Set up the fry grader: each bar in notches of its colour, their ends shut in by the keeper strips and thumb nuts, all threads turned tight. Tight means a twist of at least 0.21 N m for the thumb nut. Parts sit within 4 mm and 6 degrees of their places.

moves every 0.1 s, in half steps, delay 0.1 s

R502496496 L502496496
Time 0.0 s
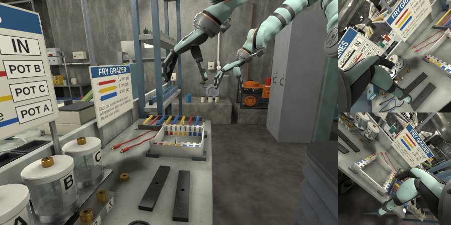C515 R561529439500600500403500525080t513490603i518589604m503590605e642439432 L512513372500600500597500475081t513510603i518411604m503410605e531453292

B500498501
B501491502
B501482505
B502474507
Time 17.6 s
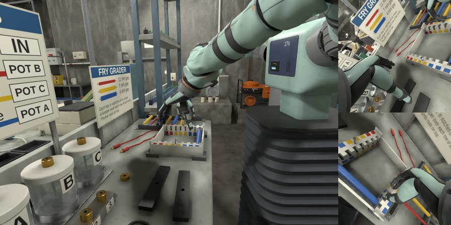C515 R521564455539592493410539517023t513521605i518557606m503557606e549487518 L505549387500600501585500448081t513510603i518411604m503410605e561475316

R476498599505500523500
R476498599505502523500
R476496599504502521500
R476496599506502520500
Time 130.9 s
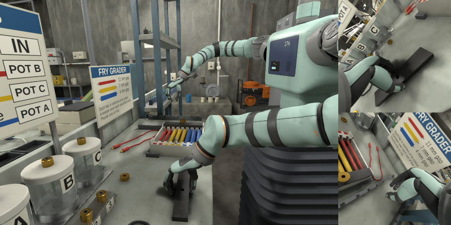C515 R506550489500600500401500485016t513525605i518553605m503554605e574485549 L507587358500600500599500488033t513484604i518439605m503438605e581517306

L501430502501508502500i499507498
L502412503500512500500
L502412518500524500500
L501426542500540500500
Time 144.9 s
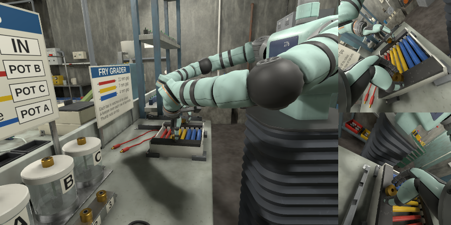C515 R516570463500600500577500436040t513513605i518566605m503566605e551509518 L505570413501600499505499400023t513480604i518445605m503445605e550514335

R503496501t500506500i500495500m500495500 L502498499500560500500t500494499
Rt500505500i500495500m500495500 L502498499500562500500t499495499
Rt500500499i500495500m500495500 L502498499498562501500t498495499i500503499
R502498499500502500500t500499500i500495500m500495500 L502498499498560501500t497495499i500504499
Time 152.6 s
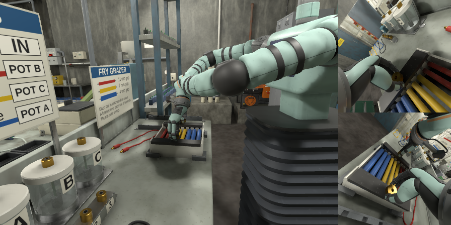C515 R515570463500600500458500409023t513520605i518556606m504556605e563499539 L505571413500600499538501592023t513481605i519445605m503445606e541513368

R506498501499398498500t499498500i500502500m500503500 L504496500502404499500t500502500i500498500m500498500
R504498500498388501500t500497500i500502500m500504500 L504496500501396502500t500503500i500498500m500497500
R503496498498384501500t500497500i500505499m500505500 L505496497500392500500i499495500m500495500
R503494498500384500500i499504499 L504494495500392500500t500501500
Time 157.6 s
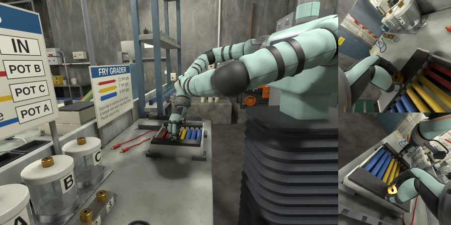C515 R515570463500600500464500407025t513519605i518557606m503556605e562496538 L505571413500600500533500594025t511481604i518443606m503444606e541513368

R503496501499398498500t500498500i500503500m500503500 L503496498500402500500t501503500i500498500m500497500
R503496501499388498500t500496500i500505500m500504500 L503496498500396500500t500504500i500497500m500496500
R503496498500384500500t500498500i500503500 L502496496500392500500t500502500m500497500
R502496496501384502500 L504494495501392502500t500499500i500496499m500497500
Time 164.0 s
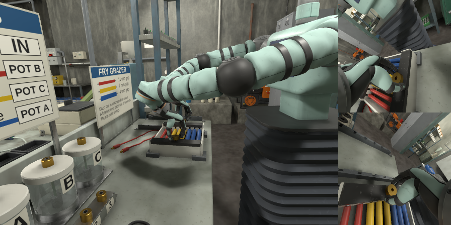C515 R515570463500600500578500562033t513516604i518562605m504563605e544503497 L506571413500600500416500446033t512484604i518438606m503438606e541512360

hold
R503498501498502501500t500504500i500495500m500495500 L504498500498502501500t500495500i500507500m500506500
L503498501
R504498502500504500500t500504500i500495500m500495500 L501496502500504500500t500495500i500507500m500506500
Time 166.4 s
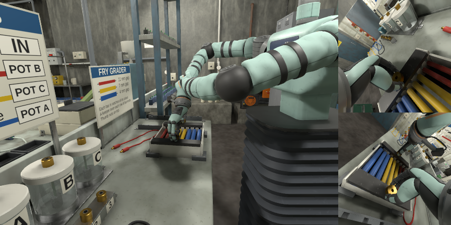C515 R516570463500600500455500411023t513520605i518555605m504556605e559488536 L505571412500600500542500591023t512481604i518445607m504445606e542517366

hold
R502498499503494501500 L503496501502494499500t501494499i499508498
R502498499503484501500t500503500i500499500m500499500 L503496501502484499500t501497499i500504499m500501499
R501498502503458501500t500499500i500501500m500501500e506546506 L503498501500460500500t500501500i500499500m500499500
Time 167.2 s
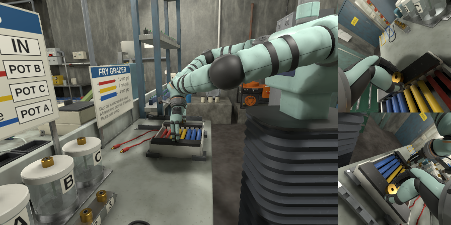C515 R515570463499600501501501400027t514519605i518558605m504557605e559499535 L505571413500600500497500600026t512482604i518443607m503444606e540509374

R504496500500384500500 L505496497502392499500t500503500i499492498m500494499
R504494500501384502500t500499500m500501500 L505496497503392501500t500501500i499494498
R503496498503386501500i500501500m500501500 L505496497500392500500t501498500i499498499m500498500
R503496498503384501500i500501500m500501500e463496402 L506496498500392500500t501498500i500501500
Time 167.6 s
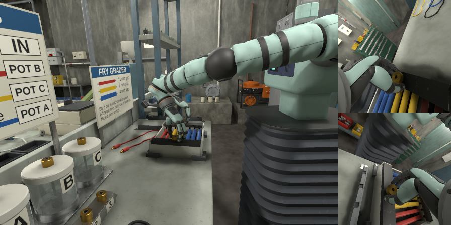C515 R516571464500600499569499428032t513516605i518560605m504561605e550504519 L505571413500600500432500573034t512485604i518438606m503439605e540505383

R502496499504384502500t499501500i500501500 L506496498500392500500e501528457
R500496500504384502500i500501500 L505496497500392500500e502542425
R500498500504384502500 L506498494500392500500
R500496500504398502500e493494464 L505496497501406502500
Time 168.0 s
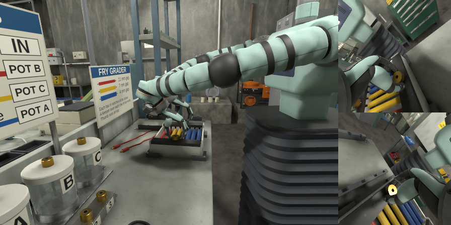C515 R515571464500600498598500519032t513516605i518561606m503562605e545503501 L505571413500600499401500488033t513483604i518438605m503438606e540510374

R503496501503444501500 L504496500503448501500
R504496502501484502500 L503496501503484501500
R500498504501498502500
R500498504
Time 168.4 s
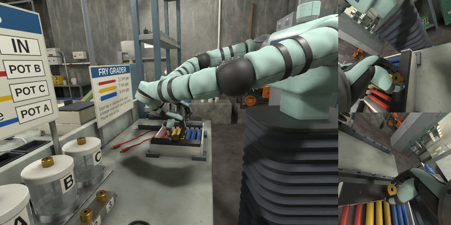C515 R515570463500600499579500562032t513517605i518562606m503562605e544503498 L506571412500600500416500446033t513483604i518438605m503438606e541512361

hold
hold
R503496498t500502500i500498500m500499500 L505498497500502500500i500501500m500502500
R503496498501502502500t500506500i500494500m500495500 Lt500496500i500505500m500506500
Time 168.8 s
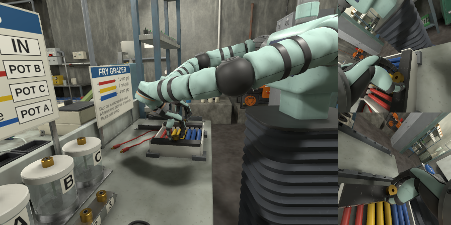C515 R515570464500600500578500562032t513517605i518562606m503562605e544502497 L505571413500600500416500446033t513483604i518438605m503438606e541512360

R504496500501504502500 L504498500500504500500
R503496501500508500500t500506500i500494500m500495500 L503498501500508500500t500496500i500505500m500506500
R503498501500512500500t500500499i500499500m500495500 L503496501500512500500t500501500i500505500m500506500
R504498502500522500500m500495500 L504496502498522501500i500505500m500501500
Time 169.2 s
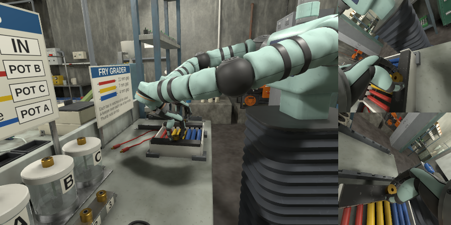C515 R515570463500600500581500559025t513520605i518557606m503557605e544502497 L505571412500600500414500449026t513482604i518442605m503443606e541512361

R504498502500558500500t501506499i500495499m500499500 L503496501498556501500i500505500m500500499
R503498501498594501500t501511498i500493498m500499499 L502496499500590500500t500495500i500501500m500502499
R503498501498610501500 L502498499500604500500t500491499i500504499m500504499
R504498500500612500500t501509499i499495499 L502498499498606501500
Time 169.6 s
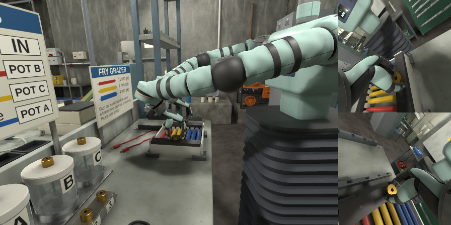C515 R516570463499600500598500520023t512520605i518556606m503556606e544502500 L506571412500600500401500488026t513483605i518445606m503444605e540511374

R504496500500612500500m500498499e527518578 L503496501498608501500t500492498i500505498m500505499
R503496498498612501500 L503496501499608503500e498484516
R503498498498612501500t502508498i499494498 L503496501501608502500t498493499e492478495
R503498498498612501500 L502496499500606500500t497494499i499506499e493484481
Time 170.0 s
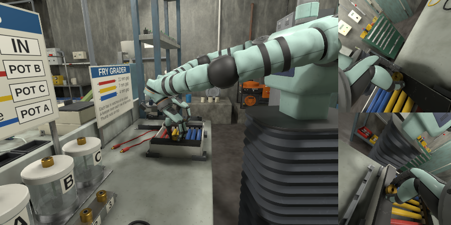C515 R516570463500600501578501438023t512521605i518557606m503557605e550504517 L505571412499600500424499565022t515480604i518445605m503445606e541509382

R502498496498612501500 L502496499500606500500
R501498497498610501500e540472562 L503498501500606500500
R501496497498598501500 L503498501500594500500
R501496497498584501500 L504496500501580502500
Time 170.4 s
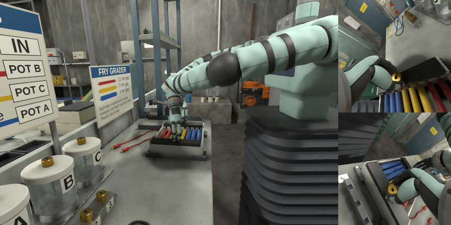C515 R515571463500600501504501400023t513521605i518557605m503557605e559501534 L505571412500600500494500600022t515480605i518445606m503446606e540509375

R501496497498570501500 L504496500501566502500
R502496496498540501500 L504496500500538500500t496493498
L504498500500512500500
hold
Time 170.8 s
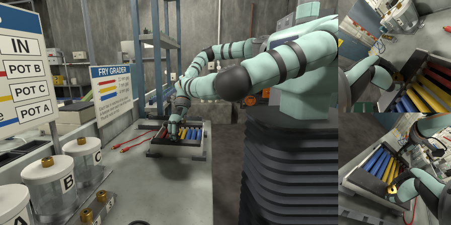C515 R515571463500600500455500410023t513520605i518556605m503556605e561491537 L505571412500600499541500591022t514480605i518445606m503446606e542517366

L504496500503500501500
hold
hold
R503496498500494500500t500506499i500496499 L504496500500494500500t498495499i500503499m501504499
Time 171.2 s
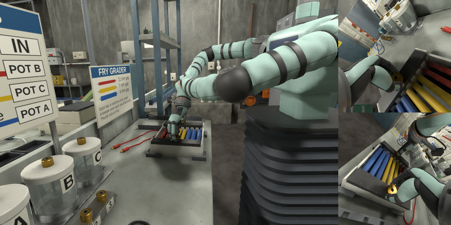C515 R515571463500600500455500411023t513520605i518556605m503556605e561491537 L504571413500600500542500591022t513480604i518446606m503446606e542517366

R503496498500484500500t500502500i500499500m500499500 L506496498502484499500t499499500i500501500m500501500
R502498499503456501500t500499500i500501500m500501500e501540497 L506496498503456501500t500501500i500499500m500499500
R504498500503426501500t500499500i500501500m500502500 L506498498501430502500t500501500i500499500m500499500
R504496500499408498500t499498500i500502500m500503500 L504498500500414500500t500502500i500498500m500498500
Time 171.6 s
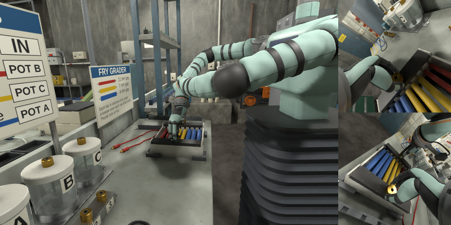C515 R515571463500600500464501407024t514520605i518557605m503556605e561495537 L505571412500600500533500595024t513481605i518445606m503445606e541514369

R503496501499394498500t499498500i500502500m500503500 L503496498502400499500t500503500i500498500m500498500
R503498501500386500500t499497500i500503500m500503500 L503494498500394500500t500504500i499494499m500493499
R503498498500384500500i500503500 L503496498500392500500t500502500m500494499
R503496498500384500500m500502500e451502406 L505496497501392502500t500499500i500496500m500496499
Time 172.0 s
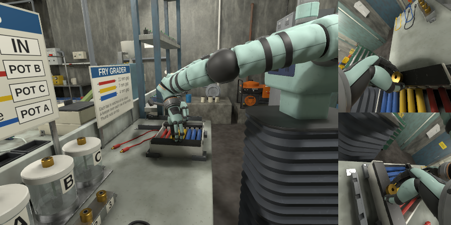C515 R516571463500600500536500407029t513518605i518560606m503559605e555505527 L505571412500600500464500593029t513483605i518442606m503442606e540506381

R503496498503384501500i500501500 L507496496501392502500i500499500
R502496499504386502500t500501500 L505496497501392502500t500499500e500516481
R502496499504386502500 L505496497502392499500e499530451
R500496500503384501500 L507498496502392499500e502540422
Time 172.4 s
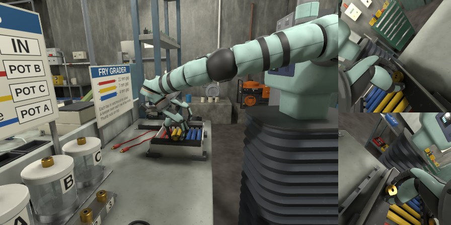C515 R516571463500600499598500480033t513516605i518562606m503562605e547505508 L505571413499600499403499525033t513483605i518438605m503437605e540506381

R500496500503384501500e488490448 L505498497500392500500e506534403
R501496502504406502500 L503496498500414500500
R502496503504452502500 L504496500503458501500m500501500
R502496503
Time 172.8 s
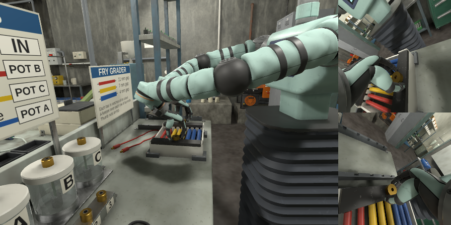C515 R515570463500600500581500558032t513517605i518562606m503562605e544504498 L506571412500600499413500451033t513484605i517438605m503437605e541513362

L502498503500500500500
hold
hold
hold
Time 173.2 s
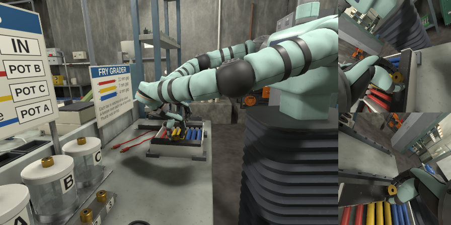C515 R515570464500600500578500563032t513517605i518562606m503562605e544504497 L506571413500600500416500446033t513484605i517438605m503438605e541513361

Rt500503500i500497500m500498500 L505496497t500498500i500502500m500502500
R504498500500502500500t500506500i500494500m500495500 L506496498501502502500t500495500i500505500m500505500
R503498501498506501500m500495500 L504496500501504502500
R503498501498508501500t500501500i500494500m500495500 L503496501500506500500t500495500i500505500m500505500
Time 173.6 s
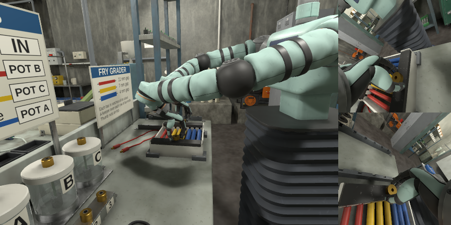C515 R515570463500600500578500562028t513519605i518559606m503560605e544504498 L506571412500600500415500447030t513482605i517440605m503440605e541513360

R503498501500512500500i500499500m500495500 L504496502500512500500t500501500i500505500m500505500
R504498502500522500500t500503499i500498499m500499499 L504496502500522500500i500505500m500505500
R503498501500558500500t500509498i500496498m500499499 L503498501500556500500t499498500i500501500m500501500
R503498501500594500500t501511498i500495499 L502498499498590501500t499492498i500502499
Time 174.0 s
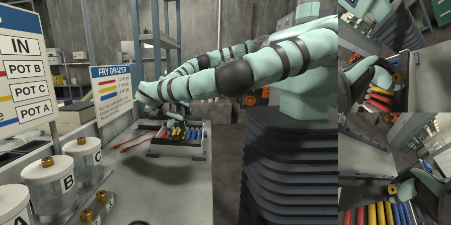C515 R515570463500600500585500553025t513519605i518557606m503556606e544504498 L506571413500600500410500456025t513482605i517445606m503445606e541513363

R504498502500610500500t501508498 L500496500498604501500t500489498i500503499m501501499
R504496500500612500500t501506499i499496500 L501496502498608501500
R506496498498612501500t501506499i499496499e524502575 L504496502498608501500i500505499m500504499e505490549
R505496497498612501500t501507499i499495499m500497500 L504494500498608501500t498493499e499482520
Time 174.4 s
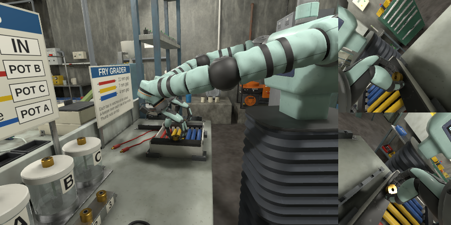C515 R515571463500600501597500477023t512521604i518557606m503557605e546504508 L505571412500600501404500528023t514479604i518444606m504444606e541511380

R503498498498612501500m500497499 L503494501500608500500e494476499
R503498498498612501500t501508498m500498499 L503496498500608500500e493484481
R502496496498612501500 L503496498500608500500e492494469
R501498497498608501500 L503498501500604500500
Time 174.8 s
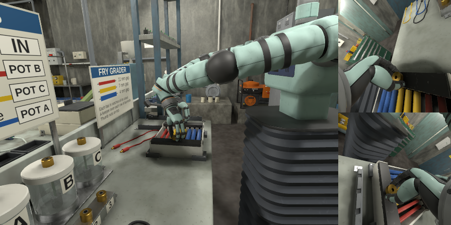C515 R516571463500600501545501411023t512521605i518556606m503556605e555503527 L505571412500600500456500590023t515480605i518445606m503445606e540507380

R501498497498594501500 L504498500500590500500
R501496497501578502500e508448516 L504496500500574500500t497492498m501503498
R500498496501570502500e491426494 L502498499500566500500
R501496497498546501500e485444484 L502496499501546502500
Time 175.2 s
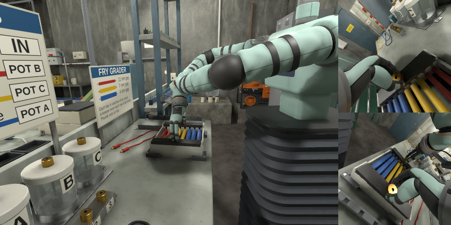C515 R516571463500600501481501402023t513521604i518557606m503557605e560494536 L505571413500600500516500599023t515480605i518444606m503445606e540511370

L503496498
hold
R502496499500500500500
Rt501507499 Lt498493499i500504499
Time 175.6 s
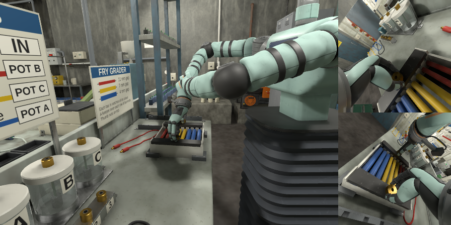C515 R515571463500600500455500411023t513521604i518556606m503556605e559486535 L505571413500600500542500591023t514480605i518445606m504444605e541515366

R503496498500496500500t500503500i500498500m500499500 L503496498500496500500t499497500i500502500m500501500
R502496496503488501500t500499500i500501500m500501500 L503496498500488500500t500501500i500499500m500499500
R502498499503462501500t500499500i500501500e506546506 L503496498502462499500
R502498499502430499500t500498500i500502500m500502500 L505498497502434499500t500502500i500498500m500498500
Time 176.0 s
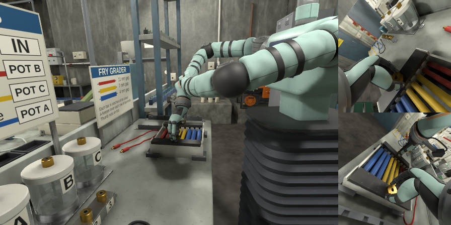C515 R515571463500600500459500409024t513520605i518557606m503557605e559487535 L505571413500600500538500593024t514481605i518444606m504444605e541514367

R503498501499410498500t499498500i500503500m500503500 L503496498500416500500t501502500i500497500m500497500
R504500500497398499500t499497500i500503500m500504500 L503498498500404500500t501504500i500495500m500495500
R503496498498390501500t500498500 L503496498500396500500t500502500i500495500
R503496498500384500500e451518417 L503496498500392500500i499497500
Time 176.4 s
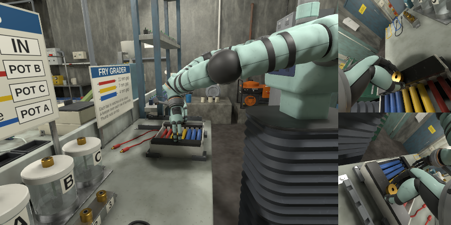C515 R516571463500600500522500402030t513517605i518560606m503560605e557501531 L505571412500600500477500597030t514483605i518441606m504441605e539506377

R503496498503384501500i500502499 L505496497500392500500t499500500
R503496498503384501500 L505494497500392500500
R502496499503384501500t499500500 L505494497501392502500e502516484
R503496501504384502500 L508498497501394502500t499499500e499530451
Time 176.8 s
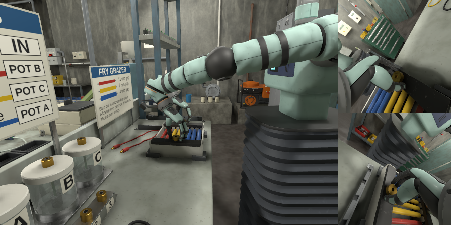C515 R516571463500600499589499455032t513516605i518562605m503561605e548505513 L505571413500600500412500548034t513484605i517438606m503438605e540505384

R503496501504384502500m500501500 L508498497502394499500e502538425
R500496500504384502500i500499500e487490447 L505498497502392499500e507542407
R498496501504400502500 L503496498500404500500
R501496502504444502500 L503496498501448502500
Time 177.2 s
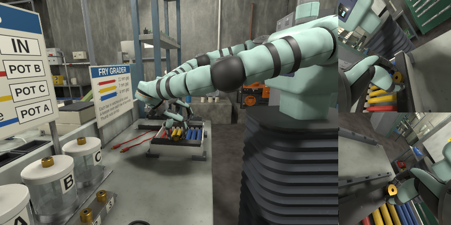C515 R515571463500600499591500541033t513516605i518563605m503562605e544503499 L506571413500600500406500467033t513484605i517438606m503438605e540512367

R502496503501482502500 L503496501501486502500
hold
R502498503
hold
